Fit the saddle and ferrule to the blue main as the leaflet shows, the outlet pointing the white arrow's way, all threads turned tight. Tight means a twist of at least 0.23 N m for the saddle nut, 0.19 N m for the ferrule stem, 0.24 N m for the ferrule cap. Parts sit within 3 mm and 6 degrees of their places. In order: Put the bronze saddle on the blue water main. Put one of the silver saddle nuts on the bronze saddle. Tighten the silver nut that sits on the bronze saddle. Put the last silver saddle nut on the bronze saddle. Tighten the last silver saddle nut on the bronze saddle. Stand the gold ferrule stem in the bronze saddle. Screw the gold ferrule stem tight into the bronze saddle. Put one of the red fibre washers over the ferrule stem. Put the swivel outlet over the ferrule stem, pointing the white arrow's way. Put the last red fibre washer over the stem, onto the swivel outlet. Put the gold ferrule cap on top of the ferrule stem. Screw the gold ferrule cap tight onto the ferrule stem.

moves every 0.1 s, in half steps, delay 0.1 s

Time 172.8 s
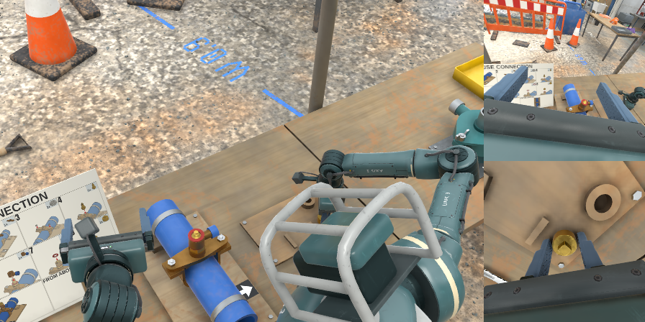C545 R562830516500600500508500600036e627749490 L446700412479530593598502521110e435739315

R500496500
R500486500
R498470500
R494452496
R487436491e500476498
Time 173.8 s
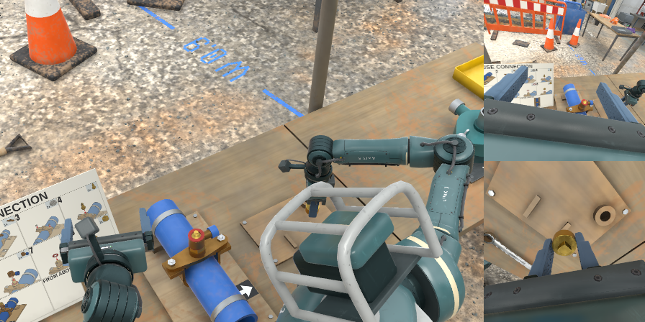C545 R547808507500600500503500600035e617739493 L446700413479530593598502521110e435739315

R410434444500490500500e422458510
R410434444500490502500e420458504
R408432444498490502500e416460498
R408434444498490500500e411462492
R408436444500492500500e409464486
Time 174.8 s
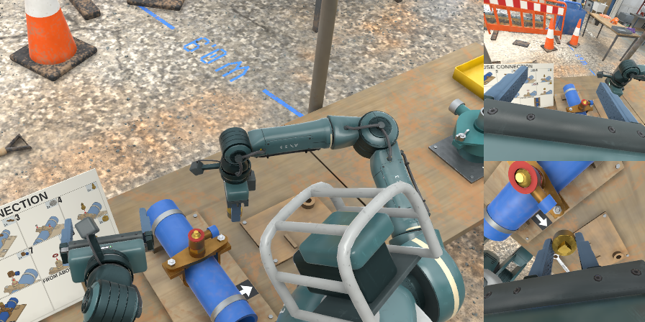C545 R495776475501600499484501599035e566722486 L446700413479530593598502521110e435739315

R433492459498494502500
R460504477500496502500
R483514491
R496510498
hold
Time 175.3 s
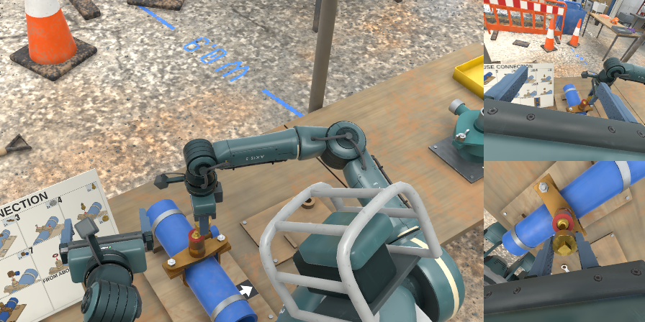C545 R482776467500600498480501598035e556723481 L446700412479530593598502521110e435739315

R500500500
hold
hold
R494504498
R486506497502500500500
R482508497502500498500
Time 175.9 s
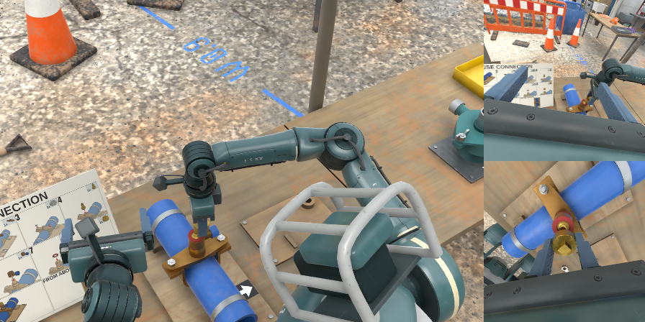C545 R480777467500600499480501598035e555724480 L446700413479530593598502521110e435739315

R484508499502500498500
R490506499
hold
hold
hold
R502500500
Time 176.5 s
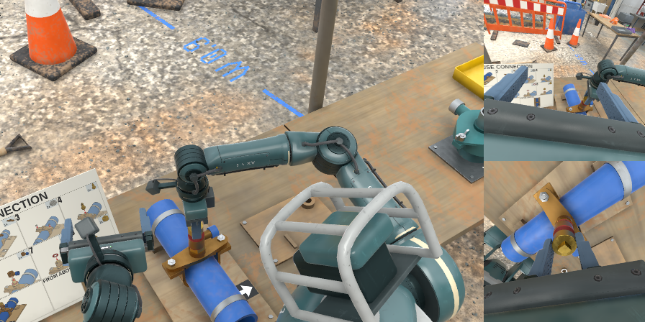C545 R478779467501600500480500598035e552724479 L446700413479530593598502521110e435739315

R502504500
R500508500
R500508500
R500508500
R500508500
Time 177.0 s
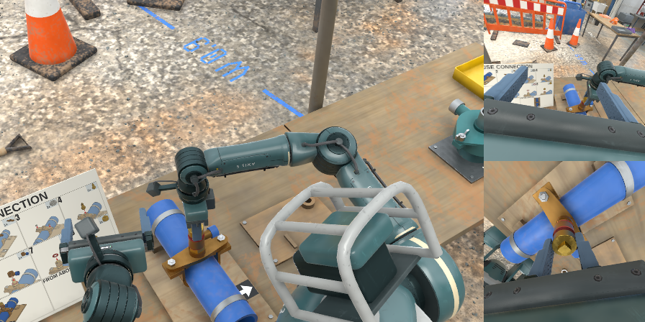C545 R478781466501600500480500598035e552725479 L446700412479530593598502521110e435739315

R500506500
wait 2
R500504500500500500504
R500504500500508500500
R500502500500544502500
R500502500500582502500
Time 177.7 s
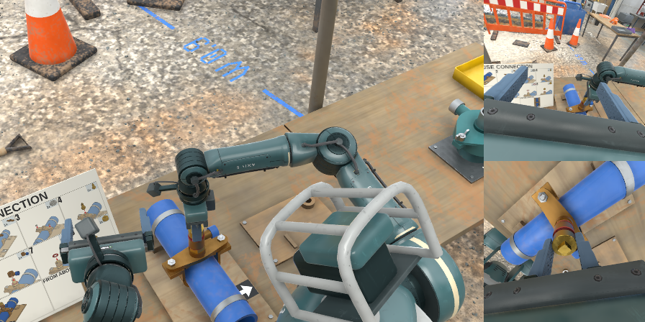C545 R478781466500600500494500600035e552725479 L446700412479530593598502521110e435739315

R500502500500600502500e501478490
R500502500500604500500
R500502500500602500500
R500502498500602502500
R500502498502602502500
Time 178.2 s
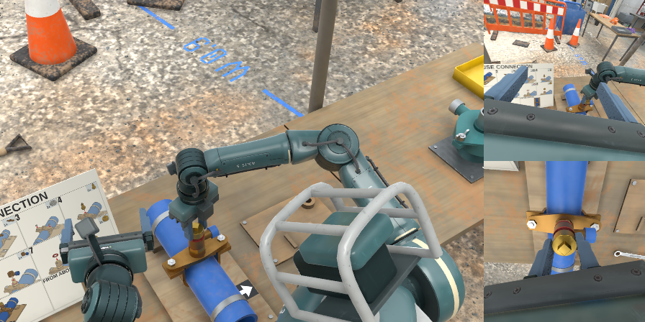C545 R478781466500600500579500561035e552720476 L446700412479530593598502521110e435739315

R500502498500602500500
R500502498500604502500
R500502498500602502500e497476482
R498502498500602502500
R498500498500596502500
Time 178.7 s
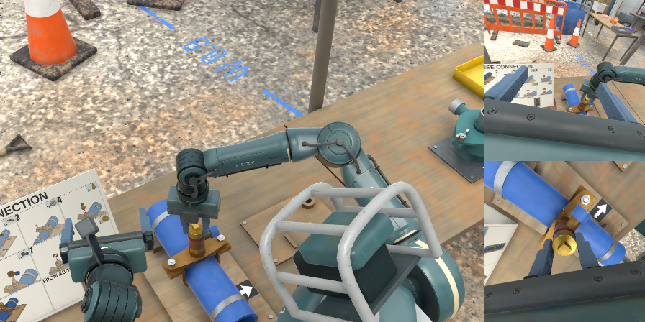C545 R478781466501600500595499469035e552714472 L446700412479530593598502521110e435739315

R498496498500560502500
R498490498500520502500
hold
hold
hold
R498494498500500502512
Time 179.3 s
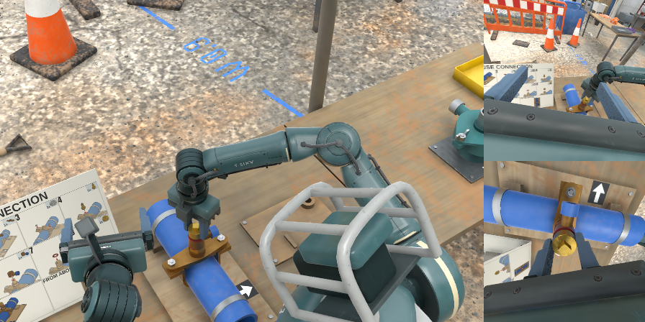C545 R478781466502600500583498445035e551713471 L446700413479530593598502521110e435739315

R498498498500492502500
R500502500500456500500
R500504502500418500500
R500502502500402500500
R500500500500400500500
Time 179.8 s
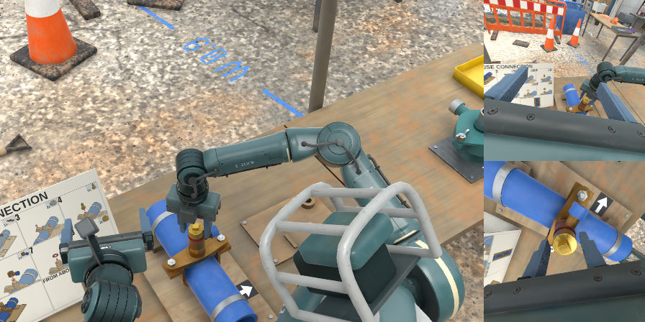C545 R478781466501600500600499493047e552716474 L446700413479530593598502521110e435739315

R500500500500398498500
R500500500500398498500
R500500500500398500500
R500502500500398500500
R500502500500398498500
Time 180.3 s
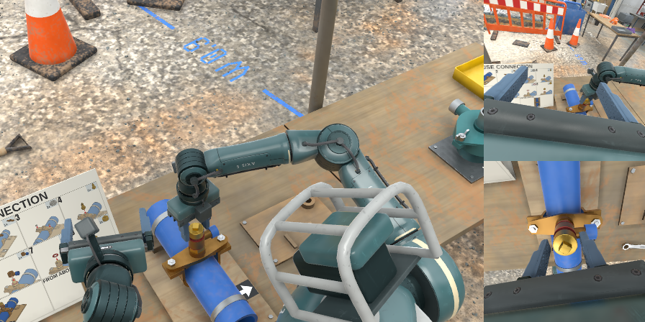C545 R478781466500600500562500578047e552721477 L446700412479530593598502521110e435739315

R500500500500398498500e498512506
R500500500500398500500
R500500500500400500500
R500500500500398498500
R500500500500398498500
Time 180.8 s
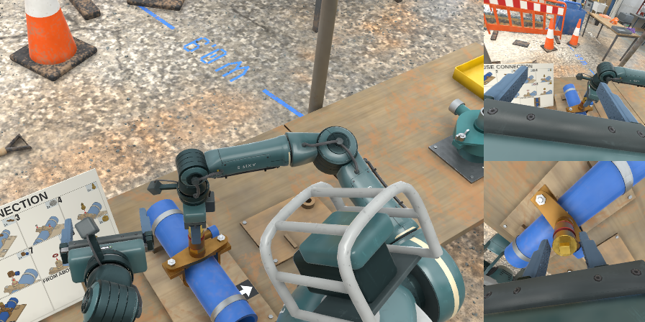C545 R478781466500600500471500596047e552726479 L446700413479530593598502521110e435739315

R500502500500398498500
R502500500500398498500
R500500500498398500500
R500500500498400500500
R500500500500398498500
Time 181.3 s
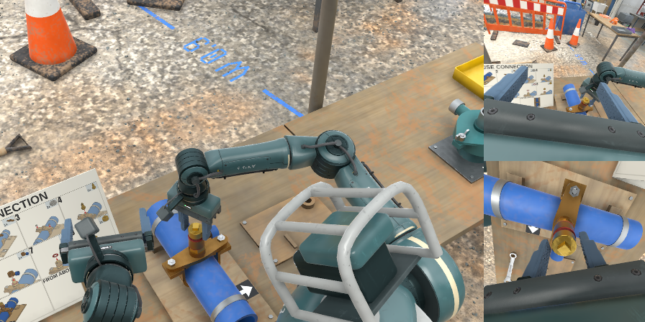C545 R478781466500600499405500530047e552730481 L446700412479530593598502521110e435739315

R500500500500398498500
R500502498500398498500
R500500500500396500500e498504500
R500500500500398500500
R500500500500406498500
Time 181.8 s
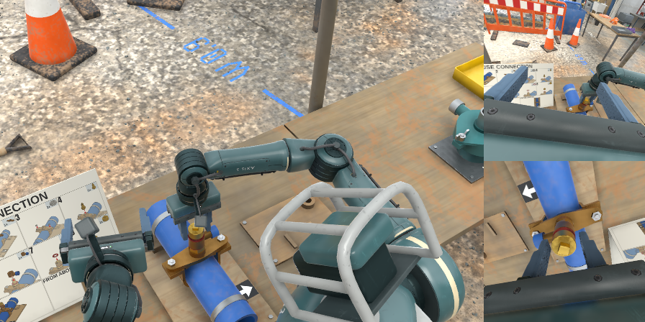C545 R478781466501600500422500438047e551733482 L446700412479530593598502521110e435739315

R500500500500436498500
R500500500500476500484
R500500500500534500500
R500500500500580500500
R500500498500600502500
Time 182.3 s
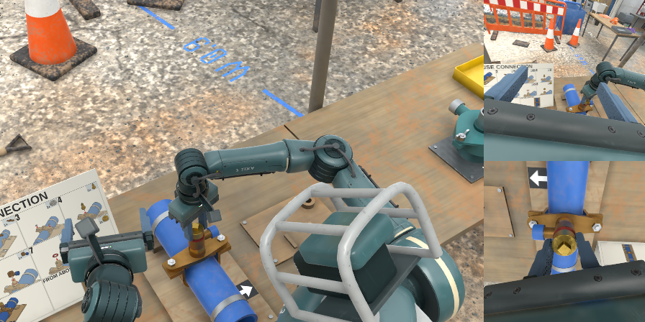C545 R478781466501600500421501438036e551733481 L446700413479530593598502521110e435739315

R500500498500604502500
R500500498500602502493
R498500498500602502504e502482496
R498500498500604502500
R498500498500604502500
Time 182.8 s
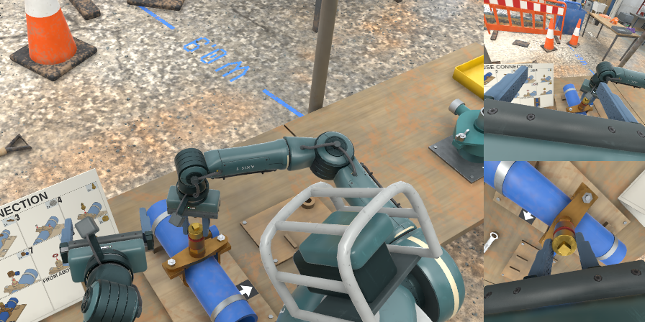C545 R478781466501600499405501532035e551730481 L446700413479530593598502521110e435739315

R498500498502602502500
R498500498502602502500
R498500500502604504500
R498500500502604504500
R498500500502604502500e503478492
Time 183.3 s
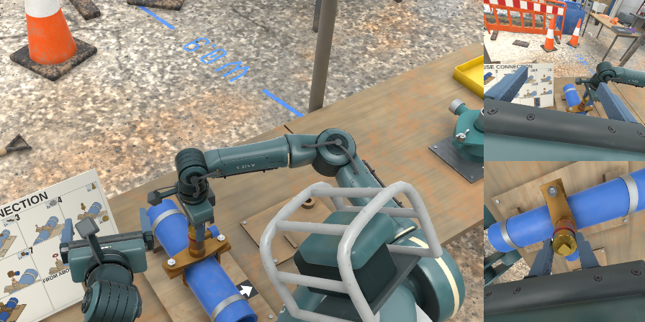C545 R478781466501600499473501596035e552727480 L446700413479530593598502521110e435739315

R498500500502604502500
R498500500502602502500
R498500500502602502500
R498500500502602500500
R498500500502604500500
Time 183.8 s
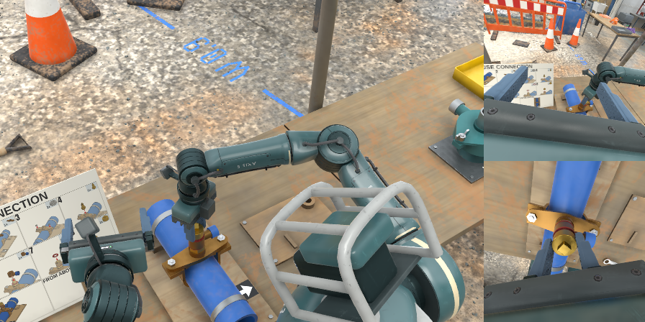C545 R478781466500600499565500576035e552722478 L446700413479530593598502521110e435739315

R498500500502604500500
R498498500502604500500e499474482
R498498500502602500500
R498498500502604500500
R498498500502602500500
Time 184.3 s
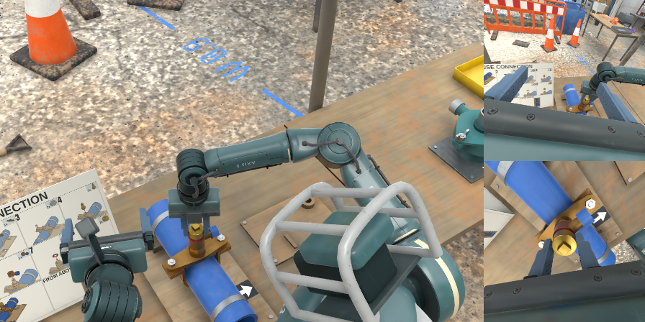C545 R478782466501600500599499488035e552716474 L446700413479530593598502521110e435739315

R498498500502596500500
R498498500502560500500
hold
hold
R498498500500500502500
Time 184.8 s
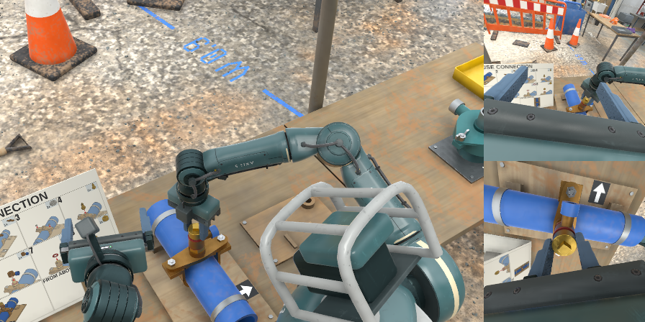C545 R478782466501600500583499444035e551713472 L446700413479530593598502521110e435739315

hold
hold
R498498500500456500512
R498498500500414500500
R500500500500400500500
R502502500500398500500
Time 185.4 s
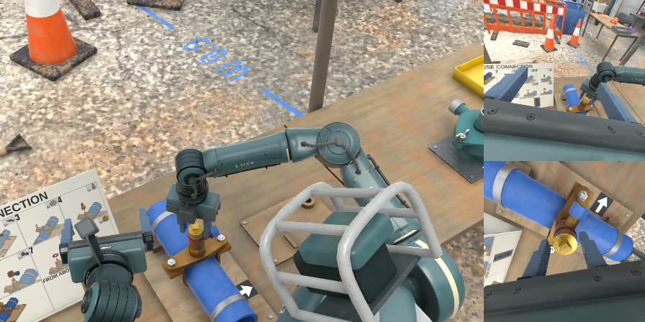C545 R478781466501600500600499492047e552716474 L446700412479530593598502521110e435739315

R502500500500398498500
R500500500500398498500
R500500500500398500500
R500502500500398500500e501514508
R500502500500398498500
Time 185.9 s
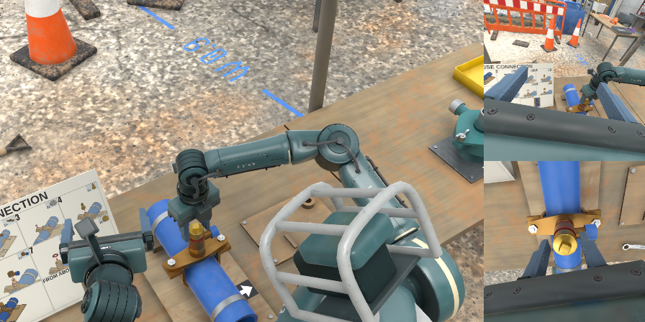C545 R478781466500600500563500578047e552721477 L446700413479530593598502521110e435739315

R500500500500398498500
R500500500500400500500
R500500500500398498500
R500500500500398498500
R500502500498398498500
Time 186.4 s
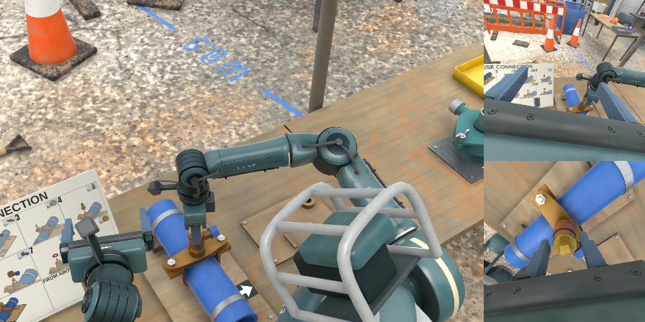C545 R478781466501600500471500596047e552726480 L446700412479530593598502521110e435739315

R500500500498398500500
R500500500500400500500
R500500500500400500500
R500500500500398498500e500506502
R500500500500398498500
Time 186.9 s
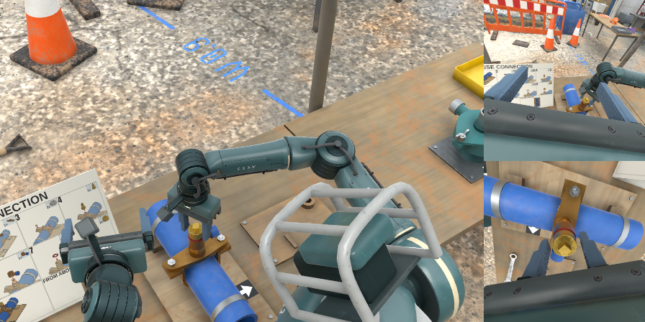C545 R478781466501600500405501530047e552730481 L446700413479530593598502521110e435739315

R500500498500398498500
R500502500500398500500
R500500500500398500500
R500500500500398498500
R500500500500404498500
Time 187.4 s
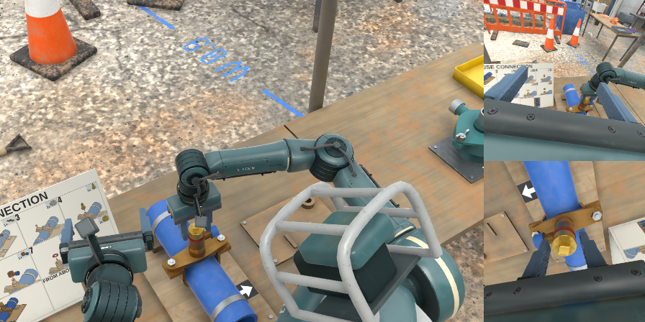C545 R478781466501600500421501438047e551733482 L446700413479530593598502521110e435739315

R500500500500434498500
R500500500500476500484
R500500500500534500500
R500500500500580500500
R500500498500600502500
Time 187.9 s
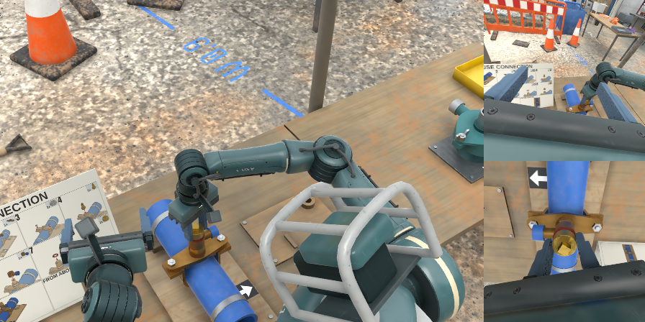C545 R478781466501600500421501438036e551734482 L446700413479530593598502521110e435739315

R500500498500604502500e504484498
R498500498500604502493
R498500498500602502504
R498500500500602502500
R498500500502602502500
